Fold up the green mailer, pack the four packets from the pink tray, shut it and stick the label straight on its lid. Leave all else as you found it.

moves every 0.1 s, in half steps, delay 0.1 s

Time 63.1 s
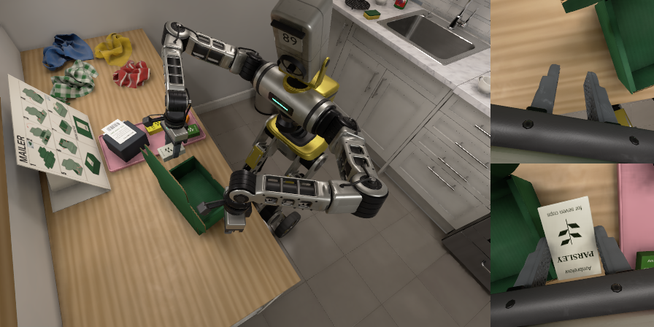C556 R449692389480597487443499582051e448628466 L500684318487599499499501600030e580633319

R579500402500492498500 L477474456511578517500
R579500402498492500500 L467478458512574525500
R577504404498492500500 L461480465512568527500
R573520410500492500500 L468486474510552523500
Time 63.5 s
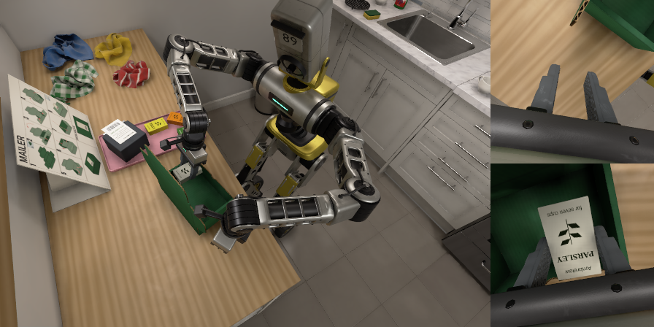C556 R466692367481597486438499579051e455627443 L497678308481597517554496584030e575637318

R564544421500494500500 L479492484507534516500
R540576451498496500500 L489496491503516508500
R515598481e510542469 L496498496
R500586496
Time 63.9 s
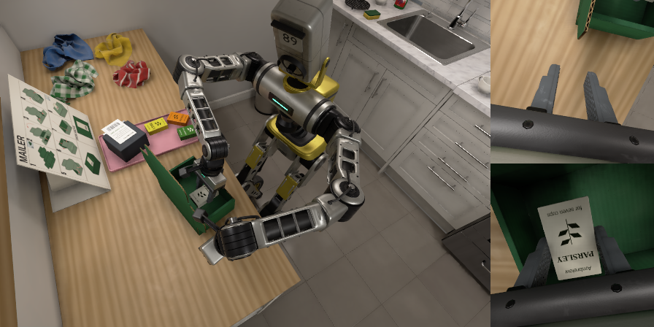C556 R479702351481597485435499576051e464633425 L492676304476593529575499566030e568640320

R498556500
R500528502
hold
hold
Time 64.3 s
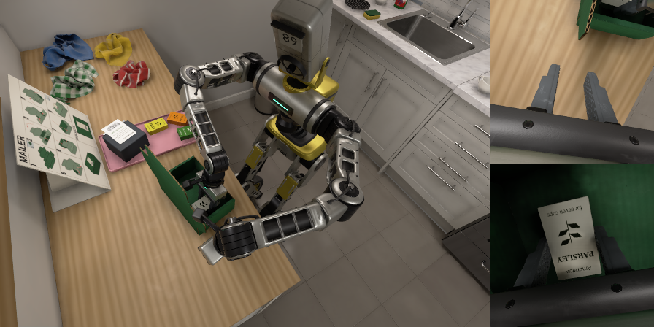C556 R480715350481597484435500576051e464639422 L492676304476593528575500566030e568640320

R500502500500500500517
hold
hold
hold
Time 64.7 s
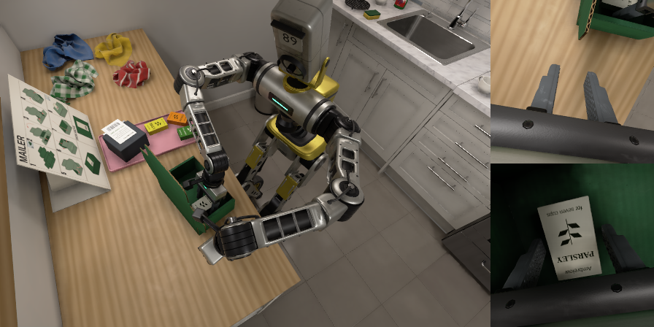C556 R480715350482597484435500576068e464639422 L492676304476593528575500566030e568640320

R498494500
R498472500
R498444502
R493418513
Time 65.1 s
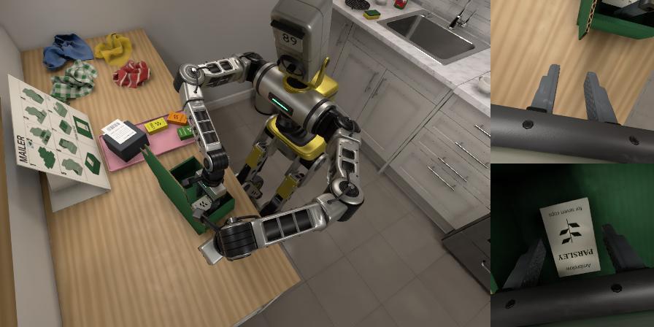C556 R479711350482597484435500576068e464638423 L492676304476593528575500566030e568640320

R480408530
R460434559500502500500
R444468584
R433490597502504500500
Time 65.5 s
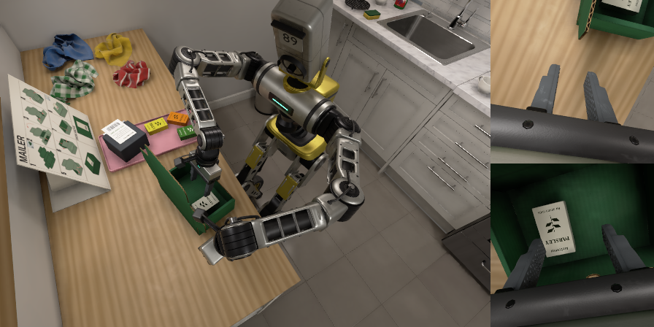C556 R473695359481597484435500576068e460629432 L492676304476593528575500566030e568640320

R431498599502504500500
R433500599502504500500
R433500599500504500500e472500608
R433500599500504500500
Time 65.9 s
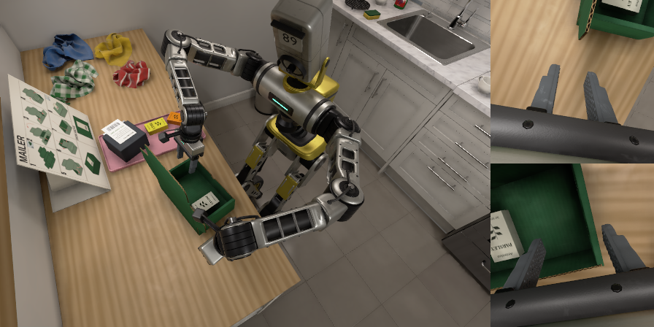C556 R459694381481597485438500578068e450628455 L492676304476593528575500566030e568640320

R435500599502504500500
R435500599502504500500
R433498599500504500500
R433498599502504500500
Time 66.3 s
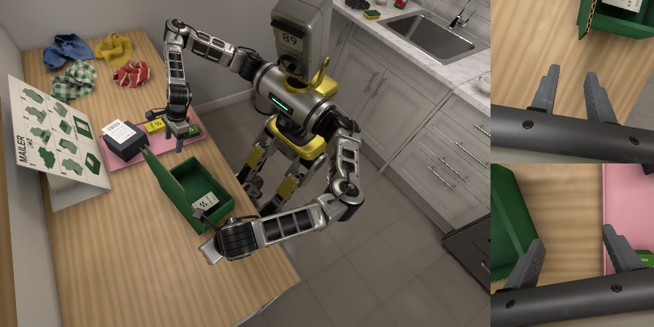C556 R444694403481597485440500580068e446631479 L492676304476593528575500566030e568640320

R433500599502504500500e519528599
R433500599
R433500599500504500500
R435508595
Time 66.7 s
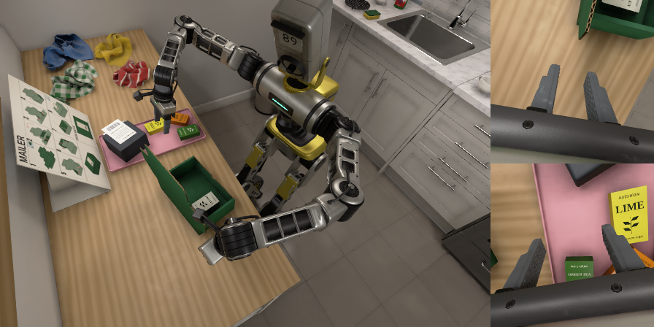C556 R430694425481597486442501581068e450638502 L492676304476593528575500566030e568640320

R442518585502504502500
R462528557502504502500
R482530527
R493518509
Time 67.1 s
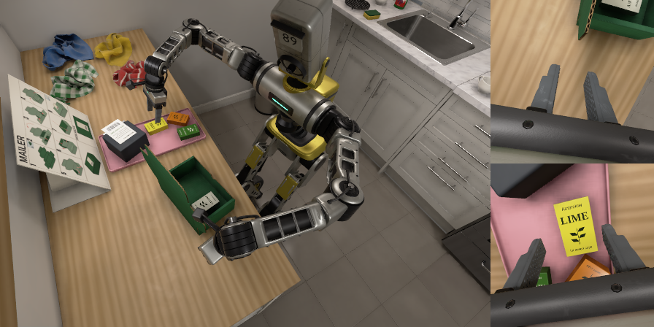C556 R419698440480597486444500583068e456647515 L492676304476593528575500566030e568640320

R498506502
hold
hold
R500514498
R500530498
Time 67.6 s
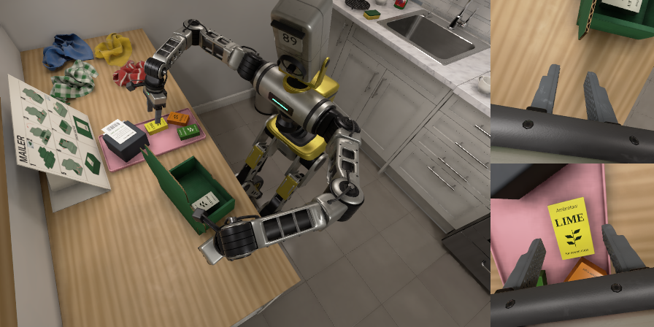C556 R419700441480597487444500583068e456648516 L492676304476593528575500566030e568640320

R500544500
R500552500500498500500
R500544500
R500526500
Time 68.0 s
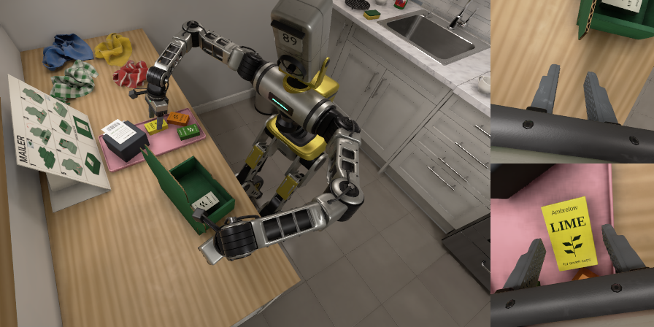C556 R419710441480597487443500582068e456650515 L492676304476593528575500566030e568640320

R500512500
hold
hold
hold
R500500500500500500482
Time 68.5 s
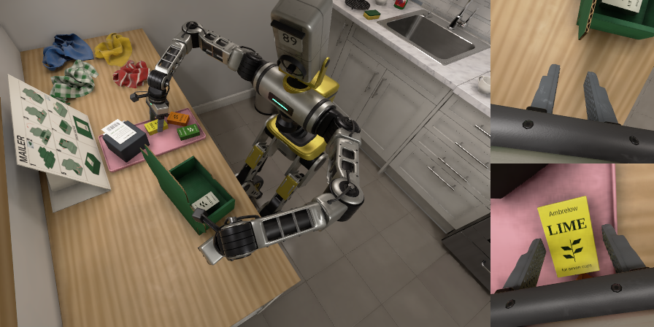C556 R419713441480597486443500582068e456650515 L492676304476593528575500566030e568640320

hold
R500500500
R500500500500500500497
hold
R500500500500500500496
R502486498500500500509e500492498
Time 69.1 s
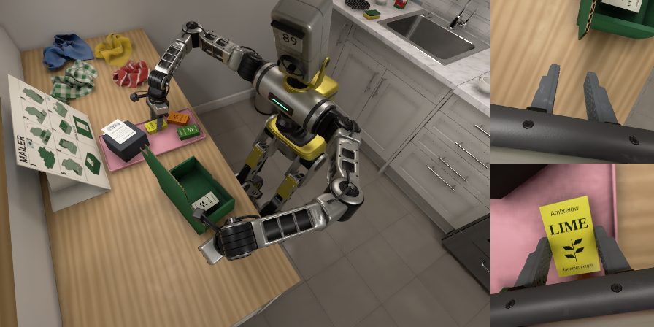C556 R419713441480597486443500582051e456650515 L492676304476593528575500566030e568640320

R502460496e500484496
R512438479
R530428452500498500500
R547438426500496500500
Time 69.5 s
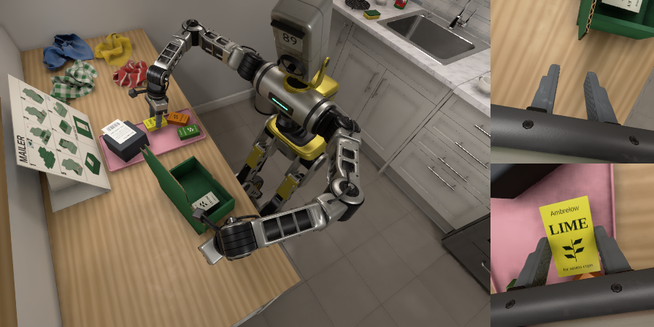C556 R420705439480597486443500582051e455647514 L492676304476593528575500566030e568640320

R555462410500494500500
R561482401500494498500e472452416
R563488399500494498500
R563488399500494500500
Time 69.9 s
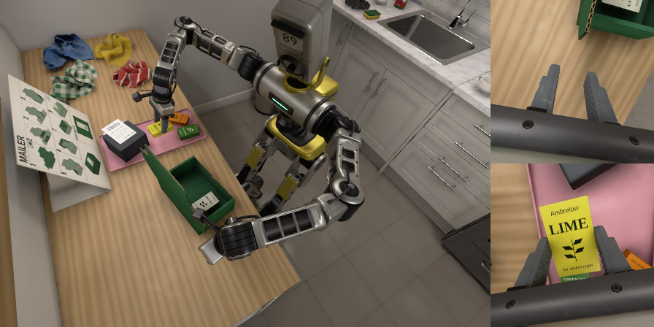C556 R431696420481597486440500580051e449638500 L492676304476593528575500566030e568640320

R565490399
R565490399498496500500
R563490399498494500500e506468393
R563490399500494500500
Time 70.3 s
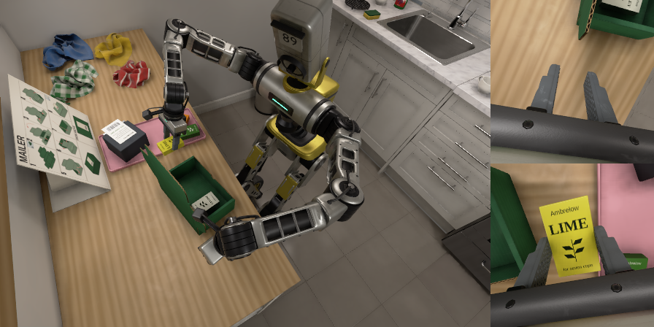C556 R445693398481597485437499578051e447631477 L492676304476593528575500566030e568640320

R563490399500494500500
R559506403498494500500
R554528414498494500500
R539560437
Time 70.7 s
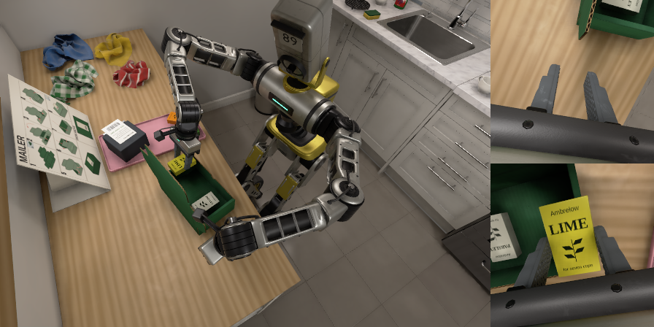C556 R459693376481597485434499575051e451627453 L492676304476593528575500566030e568640320

R518588469
R504590494
R498566502e495528490
R498536502e500510494
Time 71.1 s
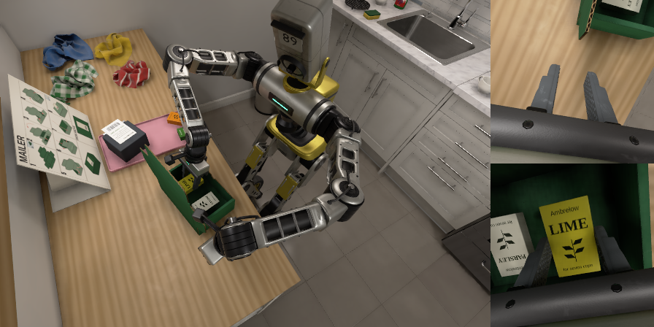C556 R464709368482597484433499574051e452635442 L492676304476593528575500566030e568640320

R500514500
R500502500
hold
hold
R500500500500500500517
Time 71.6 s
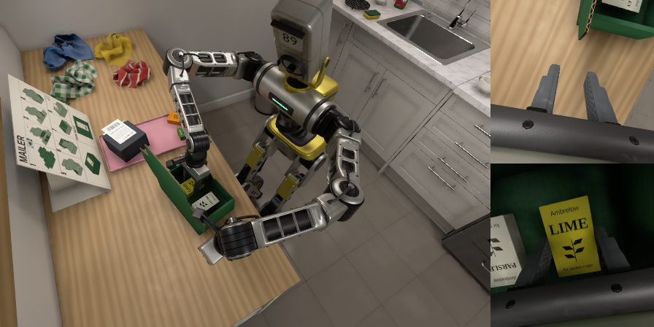C556 R464713368482597484433500574051e452636441 L492676304476593528575500566030e568640320

hold
hold
hold
R498484500
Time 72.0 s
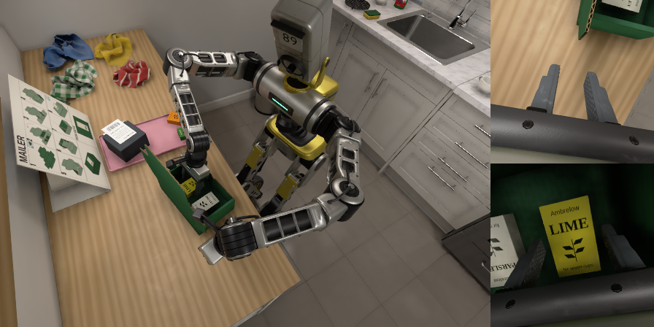C556 R464713368482597484433500574068e452636441 L492676304476593528575500566030e568640320

R498456500
R499424508500502500500
R496402520500506500500
R486412549500516500500
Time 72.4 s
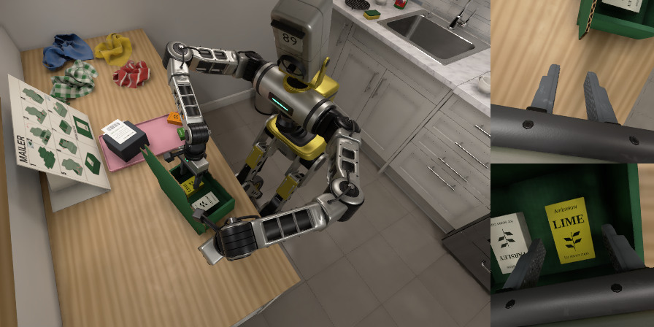C556 R464702369482597484434500575068e452632443 L492676304476593528575500566030e568640320

R475452590500528500500
R467488617500536500500
R465502623502538498500e484494608
R465506623502538498500e492500609
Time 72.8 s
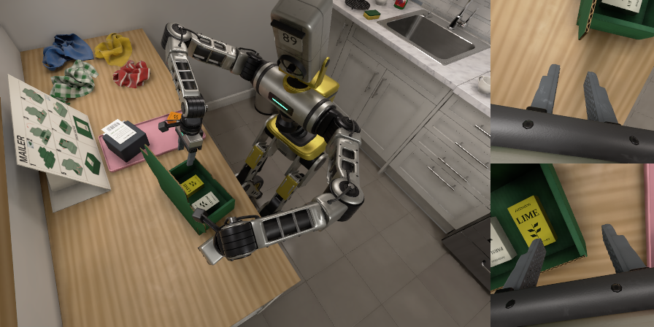C556 R458692389478597488451500587068e449625460 L492676304476593528575500566030e568640320

R465508625502540500500
R465508625502540500500
R465506625500538500500
R465508625500540500500
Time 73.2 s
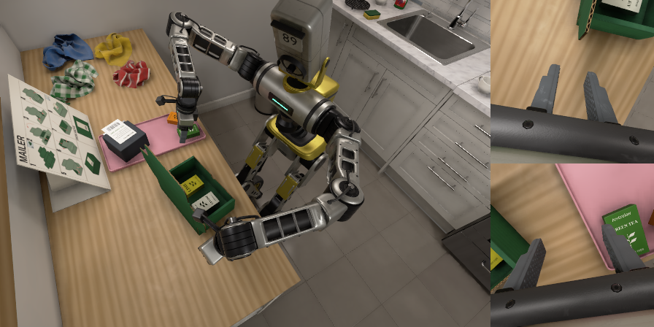C556 R451693416477597494479500598068e449628485 L492676304476593528575500566030e568640320

R465508625502540500500
R465512623502538500500
R467520619502536500500
R475528594502530500500
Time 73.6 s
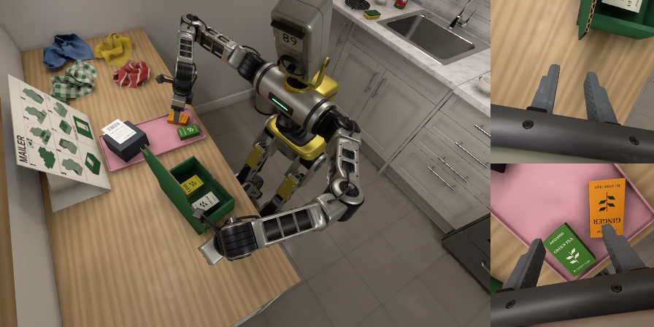C556 R444695442476597501507501600068e455641511 L492676304476593528575500566030e568640320

R484534557502518500500
R492530527504508502500
hold
hold
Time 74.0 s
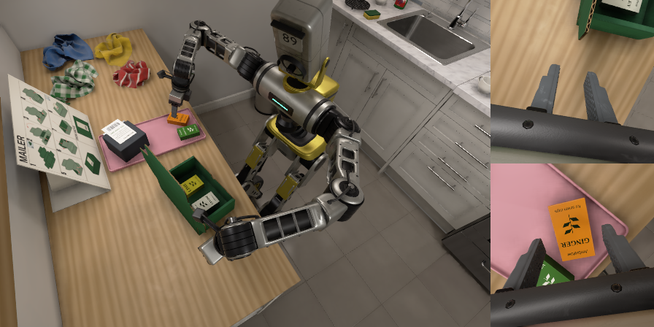C556 R441701453476597505519500598068e461652522 L492676304476593528575500566030e568640320

hold
R498516500
R500532500
R500544498
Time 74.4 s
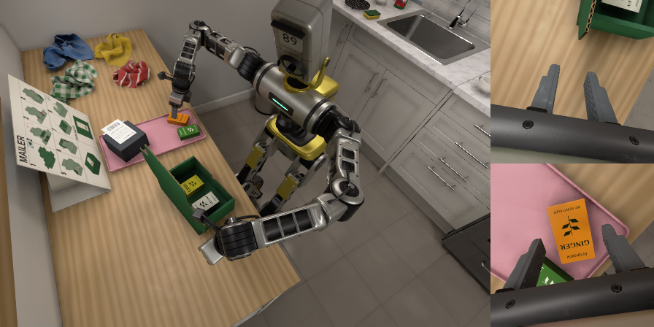C556 R440704453476597505519499598068e461652522 L492676304476593528575500566030e568640320

R500550498
R500542500
R500528500
R500512500
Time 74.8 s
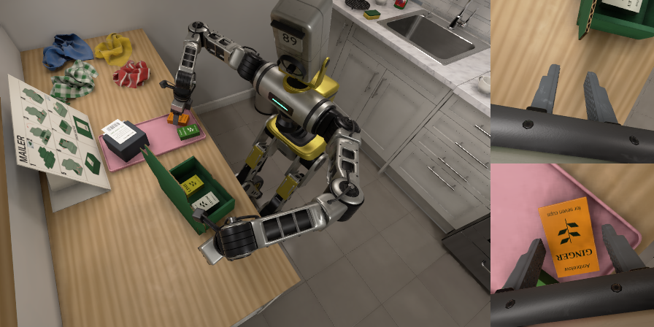C556 R441713453476597505519499598068e461653522 L492676304476593528575500566030e568640320

R500504500
hold
hold
R500500500500500500482
hold
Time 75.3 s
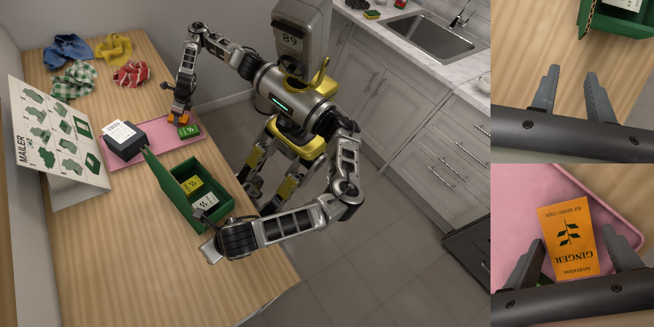C556 R441714453476597505519500598068e461654522 L492676304476593528575500566030e568640320

hold
R500500500500500500497
R500494500
R502472496
R503446486500496500496
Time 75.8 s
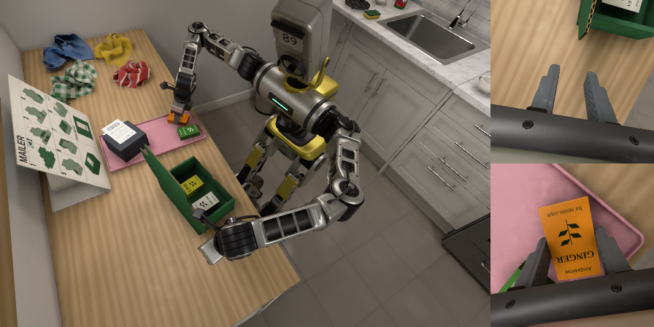C556 R441714453476597505519500598051e461654522 L492676304476593528575500566030e568640320

R509428455500488500508
R514426423500482500500
R518446398500476500500
R521468384500472500500
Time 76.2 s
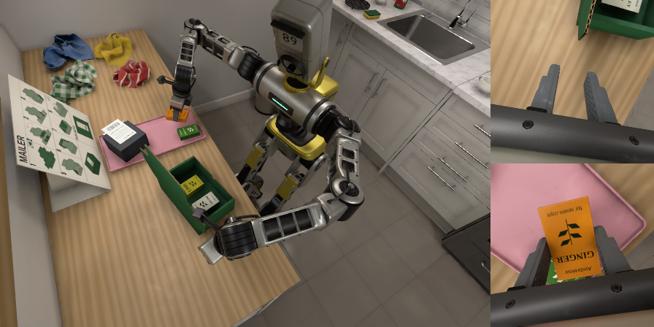C556 R442700444476597503511500599051e456646514 L492676304476593528575500566030e568640320

R525480378500470498500
R527484378498470498500
R529488379498470500500
R533490379498468500500
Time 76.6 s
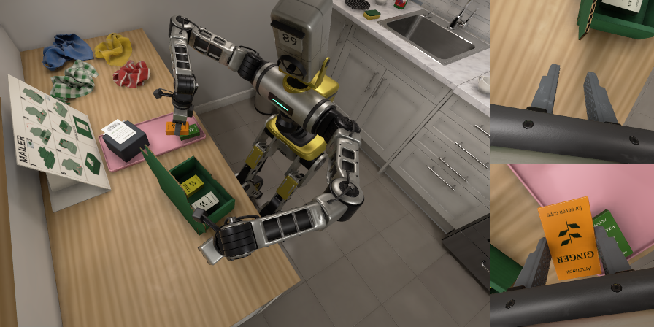C556 R448694418476597498490499599051e447634490 L492676304476593528575500566030e568640320

R539490381498468500500
R545492382498470500500
R552496386498470500500
R558498389500468500500
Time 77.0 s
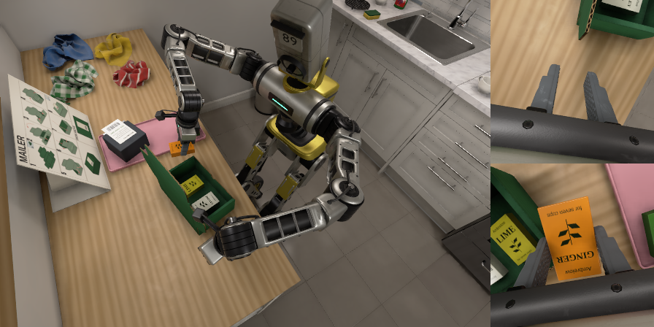C556 R456692392477597493467499594051e447630464 L492676304476593528575500566030e568640320

R560500391500468500500e532496397
R562500391498470500500
R562504391498470500500
R558514397498472500500
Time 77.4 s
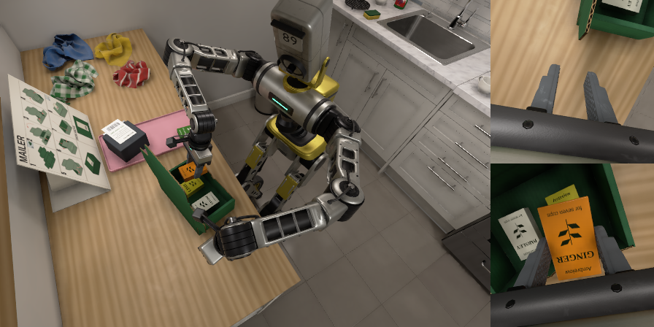C556 R470692368480597488446499584051e454629441 L492676304476593528575500566030e568640320

R540548425498480500500
R521580456498488500500
R507578481
R500554496
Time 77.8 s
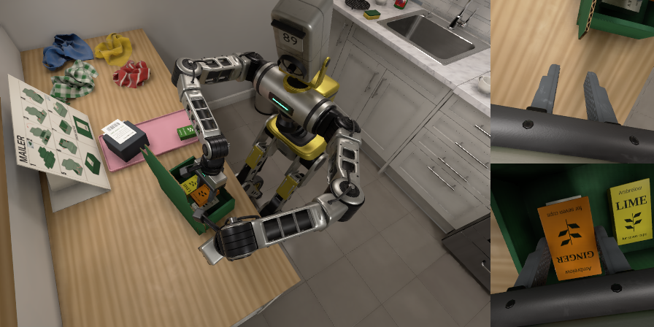C556 R480702351482597485433500575051e462636425 L492676304476593528575500566030e569640320

R496526502
R498508502
hold
hold
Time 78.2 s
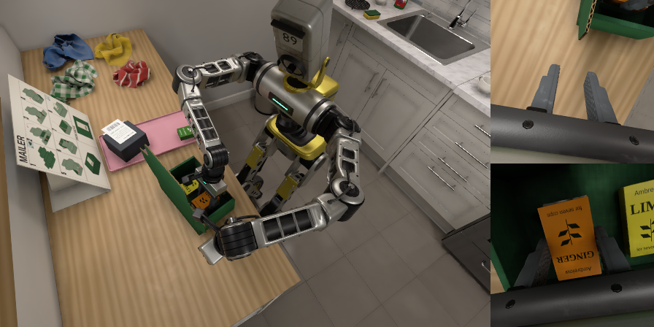C556 R480709351482597484433500574051e462640424 L492676304476593528575500566030e568640320

R498500500500498500517
hold
hold
hold
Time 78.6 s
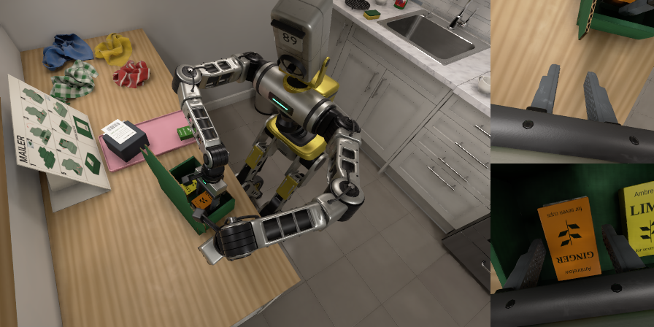C556 R480709351482597483432500574068e461640425 L492676304476593528575500566030e568640320

R500486500
R500462502
R493442519500504500500
R486434549500506500500
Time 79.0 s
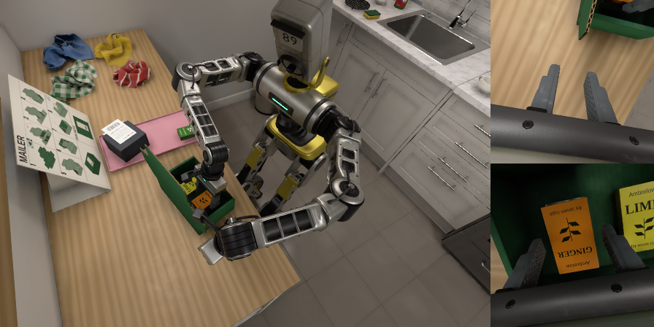C556 R480703351482597484433500574068e461638425 L492676304476593528575500566030e568640320

R476446580500508500500
R470472603500510500500e459468589
R466494611502512500500e459478597
R465500615502512500500
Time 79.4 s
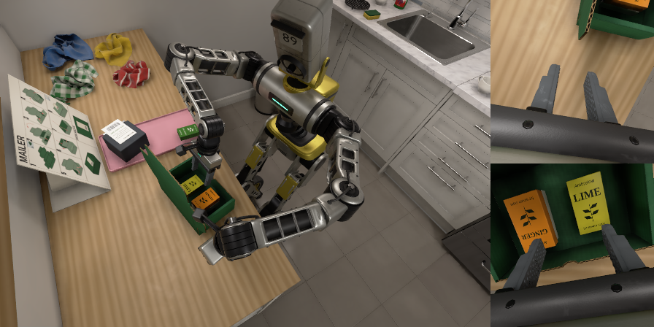C556 R474694370481597484438500578068e454631440 L492676304476593528575500566030e568640320

R465500615502512500500
R465502615502514500500
R465502615502514500500
R465500615500512500500
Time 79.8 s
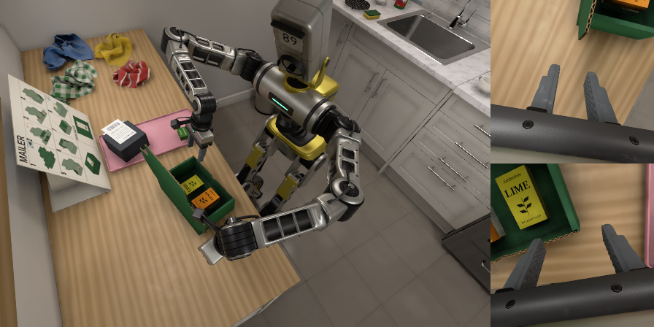C556 R466694394480597487446500584068e447630463 L492676304476593528575500566030e568640320

R467500615500512500500e503518624
R467500615502512500500
R466506611502512500500
R466516607502512500500
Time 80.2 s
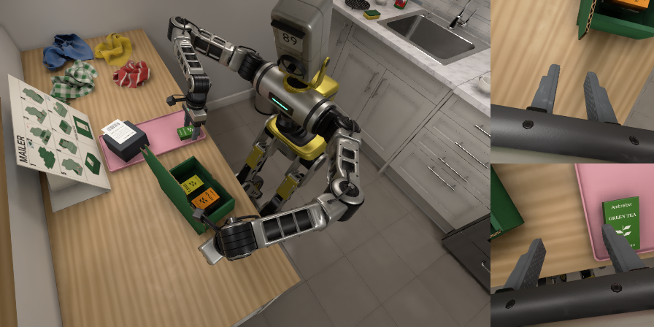C556 R459694419478597488453501588068e447634491 L492676304476593528575500566030e568640320

R474524584502510500500
R486530549
R494526521
hold
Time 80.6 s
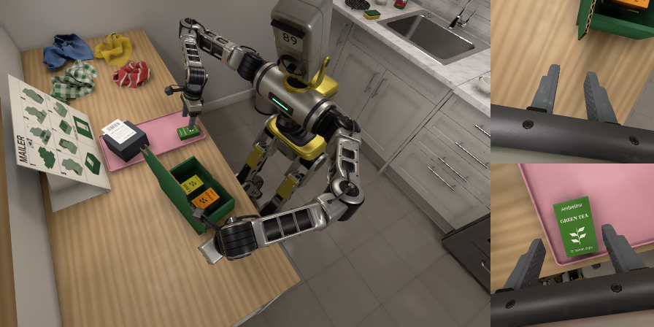C556 R454699434478597489458500591068e453645510 L492676304476593528575500566030e568640320

R500504500
hold
hold
R498514502
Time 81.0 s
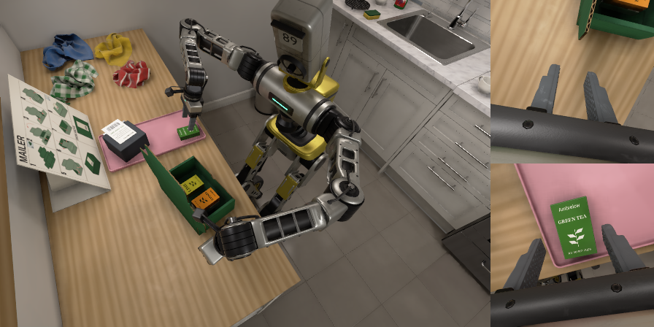C556 R454700434478597490458500591068e453645511 L492676304476593528575500566030e568640320

R498530502
R500544502500498500500
R498550500
R498542500500498500500
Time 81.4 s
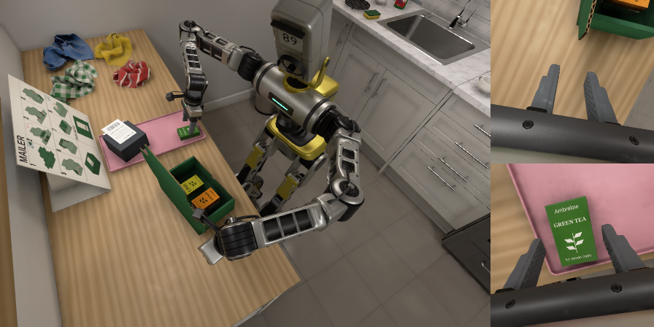C556 R454707435478597490458500591068e453647511 L492676304476593528575500566030e568640320

R498528500
R500514502
hold
hold
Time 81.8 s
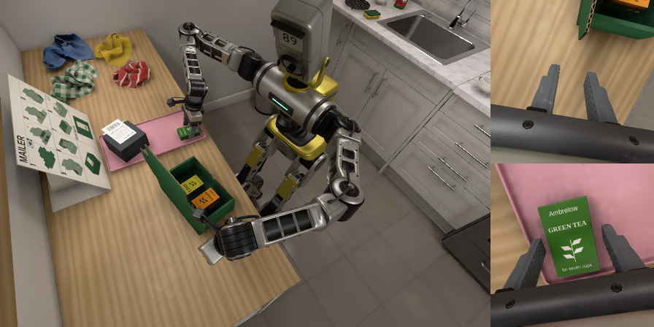C556 R454713435478597490457500590068e453649511 L492676304476593528575500566030e568640320

hold
R500498498500500500482
hold
hold
R500500500500500500497
